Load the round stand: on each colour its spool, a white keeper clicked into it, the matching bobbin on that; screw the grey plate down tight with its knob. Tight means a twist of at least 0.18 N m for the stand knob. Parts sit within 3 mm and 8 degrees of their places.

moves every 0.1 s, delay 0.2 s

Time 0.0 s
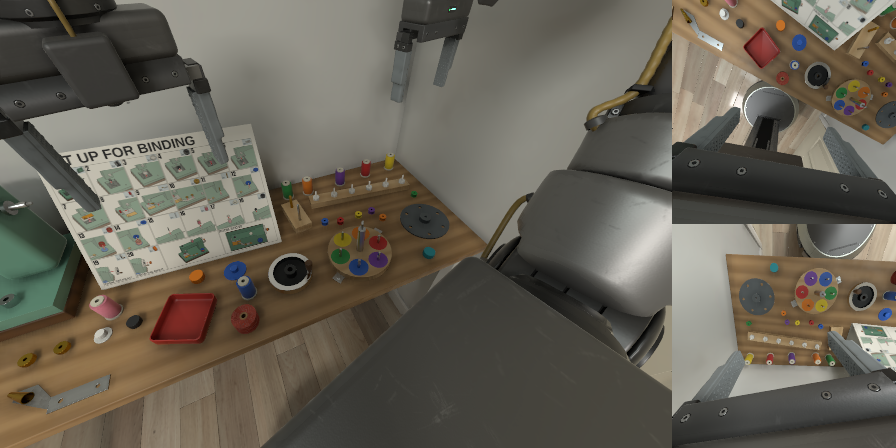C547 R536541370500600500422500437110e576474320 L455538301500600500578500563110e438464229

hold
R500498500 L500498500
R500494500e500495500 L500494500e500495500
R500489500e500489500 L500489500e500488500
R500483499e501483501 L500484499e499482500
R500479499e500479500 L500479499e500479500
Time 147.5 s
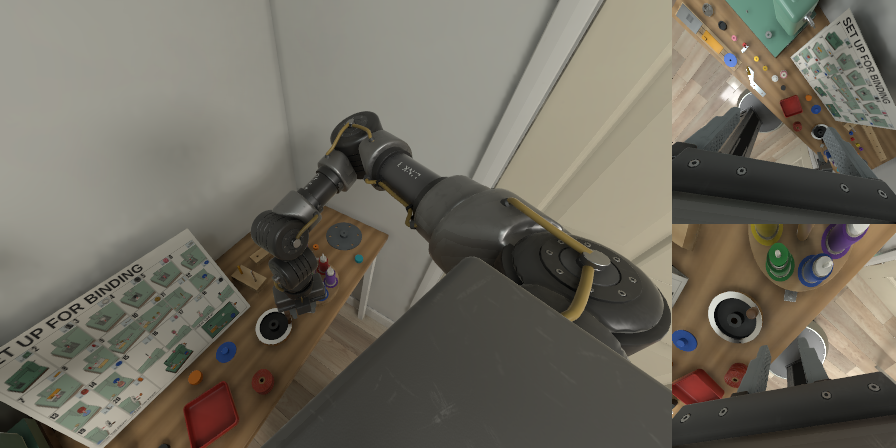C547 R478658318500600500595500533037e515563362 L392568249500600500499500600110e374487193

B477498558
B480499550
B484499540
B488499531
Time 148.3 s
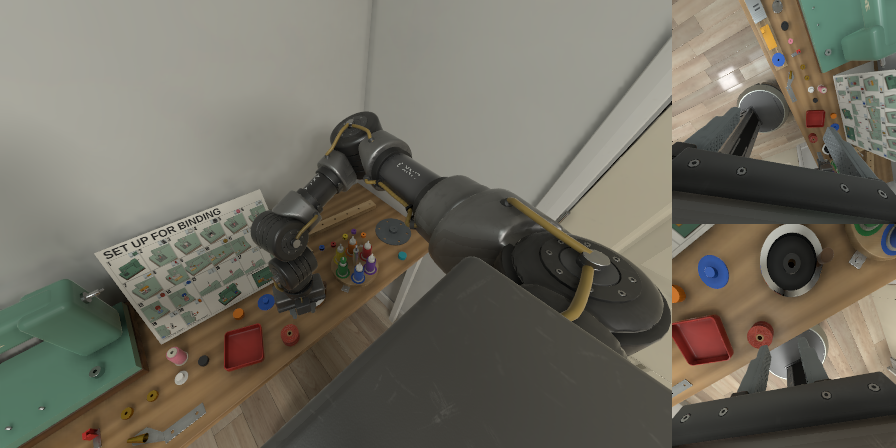C547 R478658318500600500595500533037e511563362 L392568249500600500499500600110e375487189

hold
hold
hold
hold
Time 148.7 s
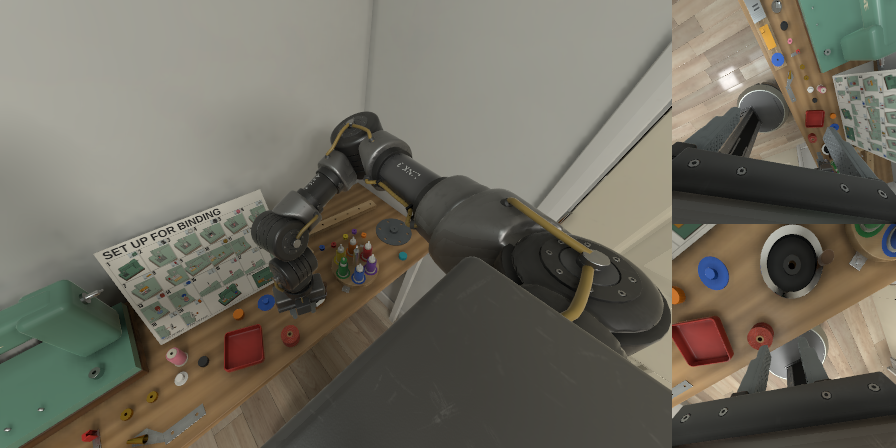C547 R478658318500600500595500533037e511563361 L392568249500600500499500600110e375486188

L500500500
hold
hold
hold
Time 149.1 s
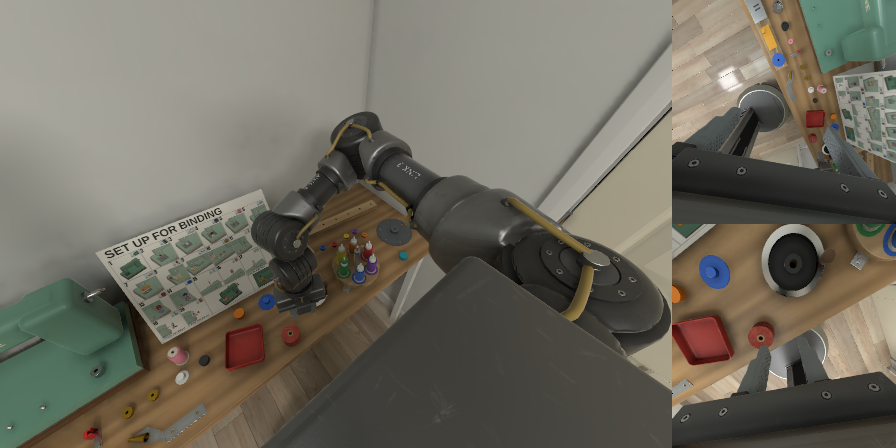C547 R478658318500600500595500533037e511563361 L392568249500600500499500600110e375487188

R504497507500499500500
R509494517500498500500
R516490530500497500500
R522488538500496500500
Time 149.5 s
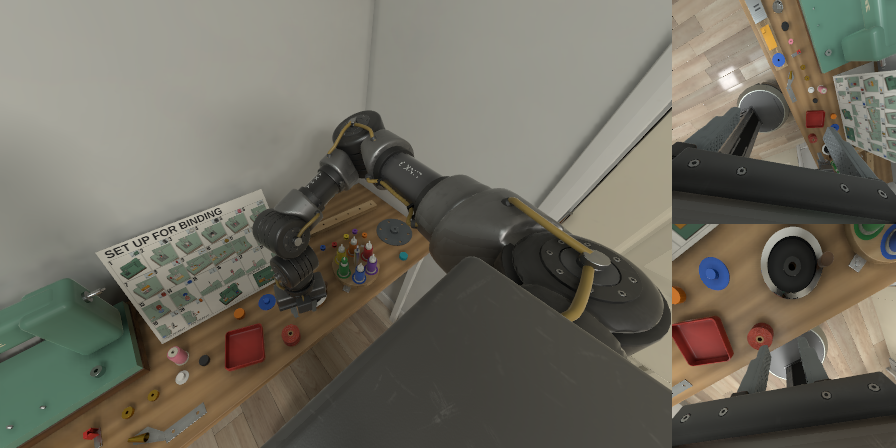C547 R479657320500600500594500533037e513563362 L392568249500600500499500600110e376487189

R526485544500495500500
R527484547500495500500
R526484547500495500500
R526486548500495500500e547483504
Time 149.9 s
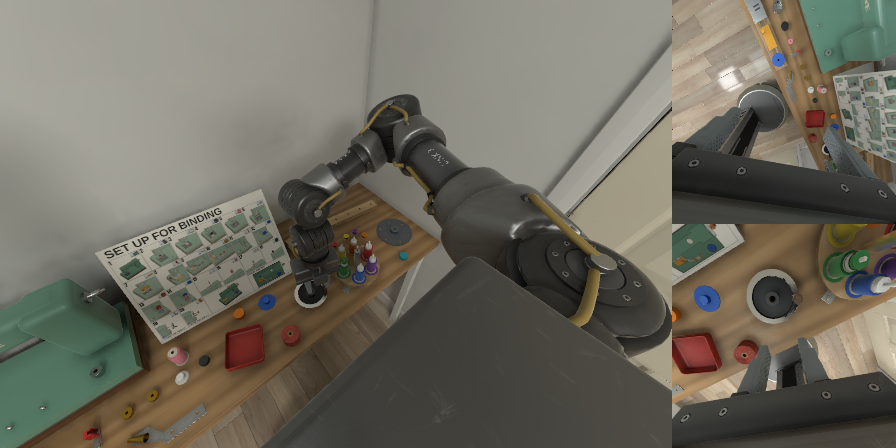C547 R488652336500600500592500539037e529557366 L392568249500600500499500600110e375487188

R527487548500495500500e543484500
R527488549500494500500e539486498
R527490549501494500500
R528493550501494500500
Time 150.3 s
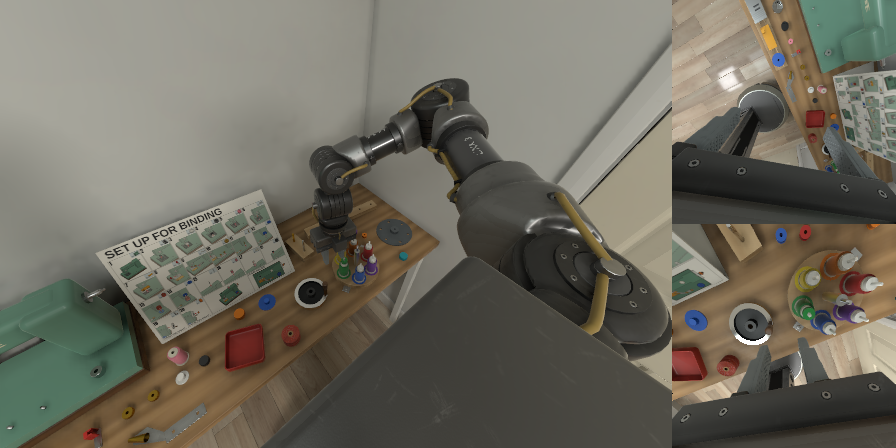C547 R498646355500600499589500545037e549551368 L392568249500600500499500600110e375487188

R528496550500495500500
R528501550500495500500
R526506549501495500500
R526512548501494500500
